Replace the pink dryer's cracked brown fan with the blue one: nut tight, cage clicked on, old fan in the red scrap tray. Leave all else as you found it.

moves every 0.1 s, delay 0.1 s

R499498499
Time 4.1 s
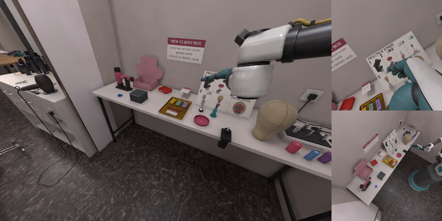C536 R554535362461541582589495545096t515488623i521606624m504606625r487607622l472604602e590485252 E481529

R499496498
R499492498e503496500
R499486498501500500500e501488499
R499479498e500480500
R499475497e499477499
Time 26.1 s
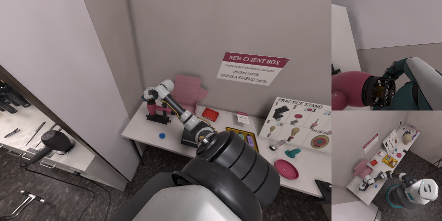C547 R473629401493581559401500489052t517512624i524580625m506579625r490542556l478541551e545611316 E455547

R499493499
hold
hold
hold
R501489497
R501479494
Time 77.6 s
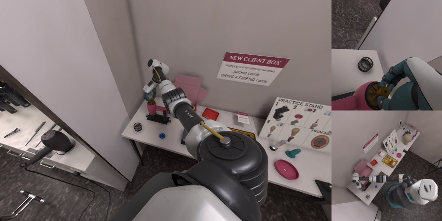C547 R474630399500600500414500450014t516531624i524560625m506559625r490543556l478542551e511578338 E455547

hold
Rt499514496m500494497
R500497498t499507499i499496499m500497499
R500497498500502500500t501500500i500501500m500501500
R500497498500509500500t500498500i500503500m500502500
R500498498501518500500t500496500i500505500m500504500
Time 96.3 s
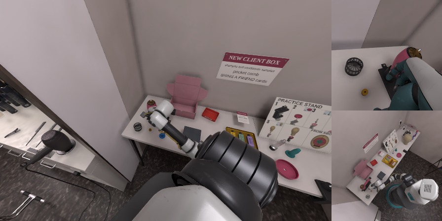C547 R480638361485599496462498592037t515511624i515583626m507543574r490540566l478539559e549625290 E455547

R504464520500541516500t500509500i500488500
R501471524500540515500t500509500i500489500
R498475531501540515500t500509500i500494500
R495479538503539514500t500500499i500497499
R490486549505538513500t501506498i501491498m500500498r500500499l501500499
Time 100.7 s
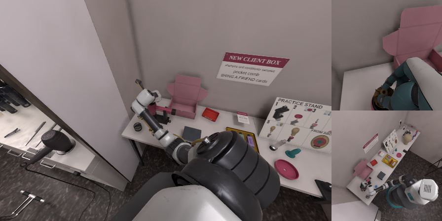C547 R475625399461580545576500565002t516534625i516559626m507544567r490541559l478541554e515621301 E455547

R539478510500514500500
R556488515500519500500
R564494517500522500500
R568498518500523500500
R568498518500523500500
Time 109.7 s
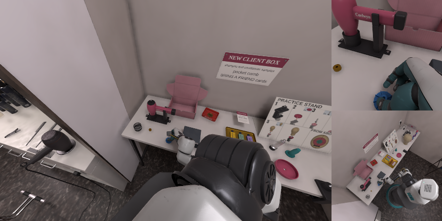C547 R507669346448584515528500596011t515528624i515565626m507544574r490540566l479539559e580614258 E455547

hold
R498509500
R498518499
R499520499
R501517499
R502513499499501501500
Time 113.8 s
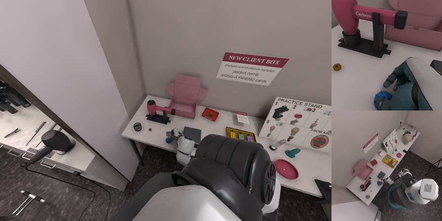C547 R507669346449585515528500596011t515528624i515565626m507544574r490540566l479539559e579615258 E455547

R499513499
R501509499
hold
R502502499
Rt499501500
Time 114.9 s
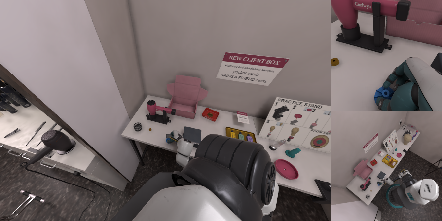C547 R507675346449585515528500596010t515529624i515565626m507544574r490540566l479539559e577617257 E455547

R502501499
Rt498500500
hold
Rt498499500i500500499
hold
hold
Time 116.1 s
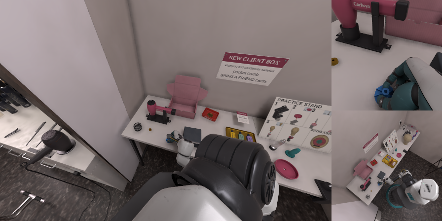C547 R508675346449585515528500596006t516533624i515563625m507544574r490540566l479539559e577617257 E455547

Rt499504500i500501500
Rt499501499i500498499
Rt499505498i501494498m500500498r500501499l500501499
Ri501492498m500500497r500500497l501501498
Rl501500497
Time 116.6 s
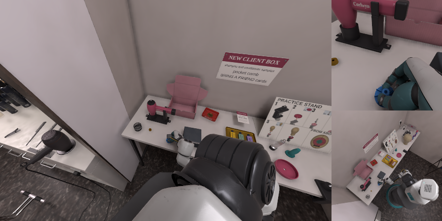C547 R508675346449585515528500596001t516536624i516560625m507544574r490540565l478539559e577617257 E455547

Ri501495499m500500497r500500497l501500497
Rm500500497r500500497
Rm500500497l500501498
hold
R499494500m500500497r500501498l500501499
R498480502
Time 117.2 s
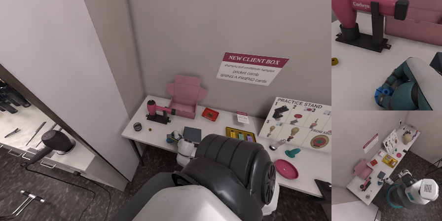C547 R508675346449585515528500596001t516536624i516559625m507544569r490540561l479540555e577616257 E455547

R494463508500501500500t500503499i500497499
R489452520500503500500t501503499r499501500
R482448531500504500500m500500501
R477445539500504499500
R476444541500505499500
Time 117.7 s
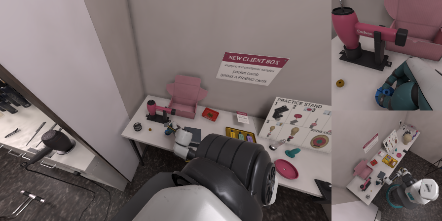C547 R503657354449584517532500595001t515536624i516559625m507544567r490541560l479541554e580615266 E455547

R476443541500505499500
R477444540500505500500
R477444540500505500500
R477445540500506500500
R475446541500507499500
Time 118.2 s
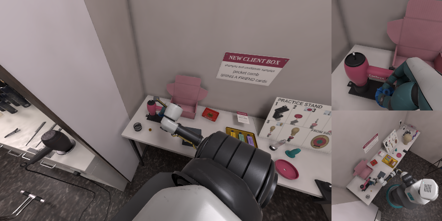C547 R493630374451585521539500592001t516536624i516559625m507544568r490541560l479541554e568617291 E455547

R474453541501511500500
R470466540501518500500
R468481536500525500500
R467494530500526500500
R472502525501524499500
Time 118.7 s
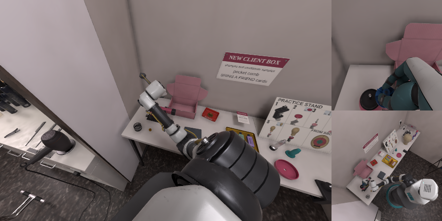C547 R480614393458585532562501578001t516536624i516559625m507544568r490541560l479541554e529620305 E455547

R482512515501516499500
R493517506501508500500t502504499i501496499
R500514500
Rt501503499i500497499
hold
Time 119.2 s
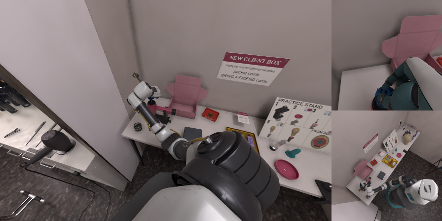C547 R475620399465585540576500565001t517536624i516559625m507544568r490541560l479541554e511618305 E455547

hold
hold
hold
hold
R501497498
R501497497
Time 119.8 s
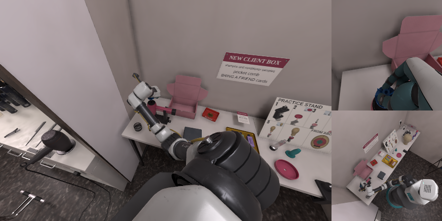C547 R474620399465585540576500565001t517536624i516559625m507544568r490541560l479541554e511618304 E455547

hold
hold
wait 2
R500500499
R500503500
R500504500
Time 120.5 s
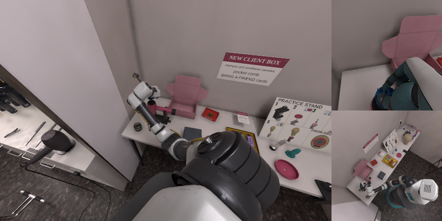C547 R475620399465585540576500565001t517536624i516559625m507544568r490541560l479541554e511618304 E455547

R499504500
R499504499
R499505499
R500504499
R500503499
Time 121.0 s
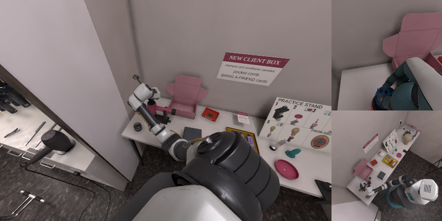C547 R474623400465585540576500565001t517536624i516559625m507544568r490541560l479541554e511619304 E455547

R500502499
R500501499
R500501498
R500501498
R500502498
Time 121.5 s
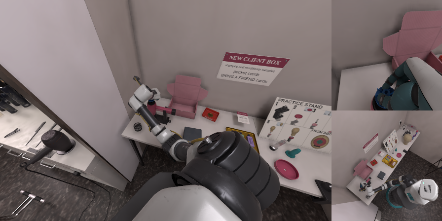C547 R474625400465585540576500565001t517536624i516559625m507544568r490541560l479541554e512619303 E455547

R500503499
R500504499
R500504499
R500504498
R500504498
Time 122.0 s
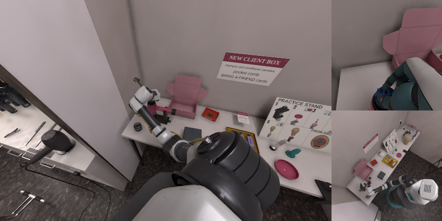C547 R474627400465585540576500565001t517536624i516559625m507544568r490541560l479541554e512620303 E455547

R500505498
R500498499
hold
hold
hold
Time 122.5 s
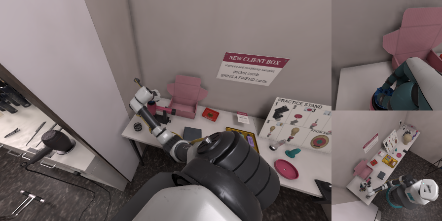C547 R474627400465585540576500565001t517536624i516559625m507544568r490541560l479541554e512620303 E455547

hold
hold
R500498498
R500501498
R500503498
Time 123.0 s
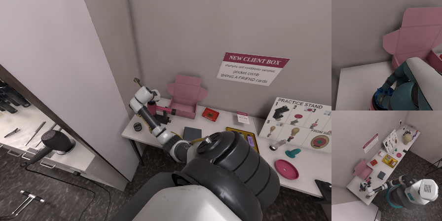C547 R474627400465585540576500565001t517536624i516559625m507544568r490541560l479541554e512620303 E455547

R500504498
R499504498t499503499r500500501
R500504498
R500504499
R500504499
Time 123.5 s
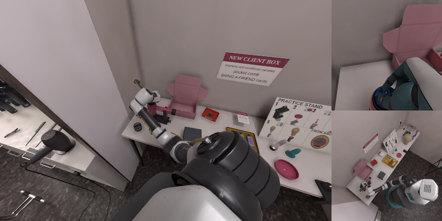C547 R474630400465585540576500565001t516536624i516559625m507544568r490541560l479541554e513620301 E455547

R500504499
R500503498
R500501498
R500500498
R500500499
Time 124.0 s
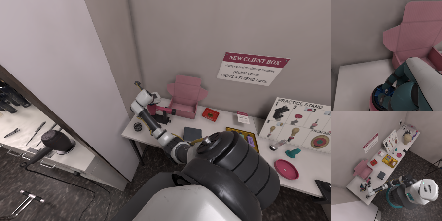C547 R474632400465585540576500565001t516536624i516559625m507544568r490541561l479541554e513621301 E455547

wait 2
Rt500502500i500498500
Rt500501500i500501500
Rt500498500i500502500
R500499498t500496500i500505500
R500492498t499493500i499506500m500500502r500500501l500499501
R500483499t499492500i499507500r500500502l500500502
R499471499l500500502
R500467499t499498500m499500502r500500502l500500502
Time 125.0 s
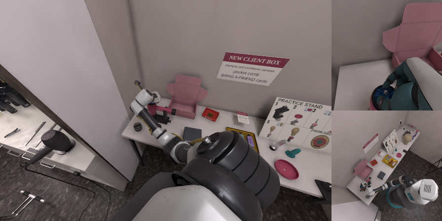C547 R474630400465585540576500565010t516529624i515565625m507544569r490541561l478540555e513620302 E455547

R500475498r500500502
R500488499i500500501m500500502r500500502l500500502
Ri500499500m500500502r500500502
Ri500499500m500500502
Rm500500502l501499501
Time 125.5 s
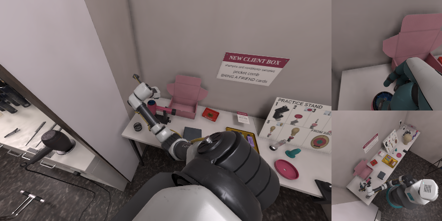C547 R474622400465585540576500565013t515527624i515567625m506544572r490541565l478540558e511618304 E455547

R500498498t500499501i500502501m500500502
Rt500491502i500512502m499501512
Rt500477502i501524502m498511533r500499501
Rt500467499i504532499m498538547
Rt500469497i508527497m500559539
Ri507516497m502548520
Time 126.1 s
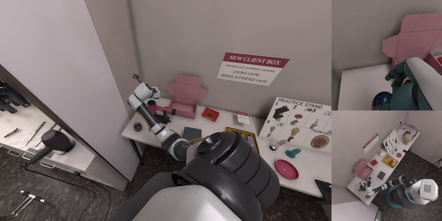C547 R474621400465585540576500565049t515508626i516590628m505554606r490540566l479539559e511618304 E455547

Rm502529503
Rm501511499
hold
hold
hold
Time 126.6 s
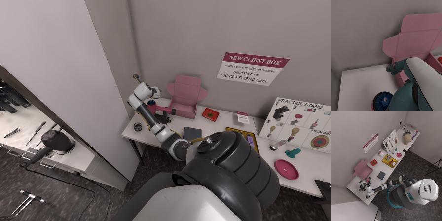C547 R474622400465585540576500565096t515488623i523604625m506605625r490540566l479539559e511618304 E455547

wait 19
R502488491499497499500t500515501i501489500m500488500
R505480480498492497500t500516501i501488500m500487500
R511481461497484495500t500515501i500488500m500487500
R515492447495476493500t500512500i500489500m500487500
R515503441494469490500t500514500i500487500m500488500
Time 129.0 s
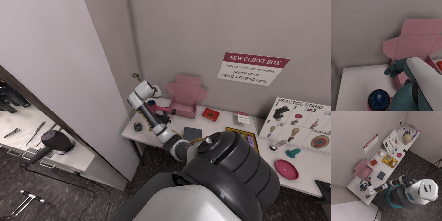C547 R476617393464587535569499572075t515503624i524592625m506594625r490540566l479539559e514620302 E455547

R512510443495463488500t500513500i500488500m500488500
R507517452496460486500t500511500i500488500m500488500
R502522460497459485500t500509500i500489500m500488500
R497528470498460485500t500499500i500499500m501500500
R494533476498460486500t501504499i500498499m500499499r500500498l500500499
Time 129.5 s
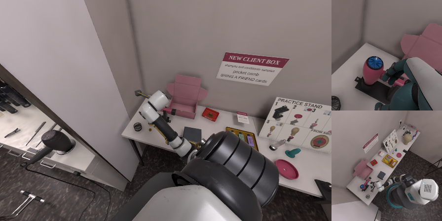C547 R481623368471595508516496599040t515520624i524574625m506575625r490540566l479539559e535626293 E455547

R489543485500461486500t500503500i500497500m500496500r500501500l500500501
R485551495501463487500t500504500m500496500r500500501
R481560506503468489500m500496501r500500501l500500501
R479561514504473492500t500502500i500499500m500500501
R480558516504479494500t500506499i500498500m500498500r500500497l500500498
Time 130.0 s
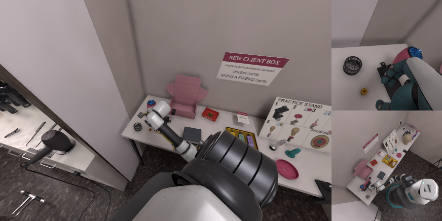C547 R477645362492600497455500589032t515523624i524570625m506571625r490540566l478539560e541627287 E455547

R484550514503484495500t500502500r500500499l501500500
R491540508502491497500t500499500i499500500
R496529504i500501500r500500501
R499515500r500500501
R500505499501500500500
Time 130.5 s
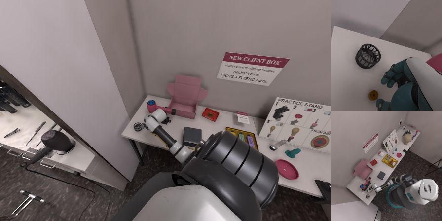C547 R472668367500600499435501576029t515525624i523569625m506570625r490540565l479539560e535628286 E455547

hold
hold
R499498499
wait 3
R499499500
hold
hold
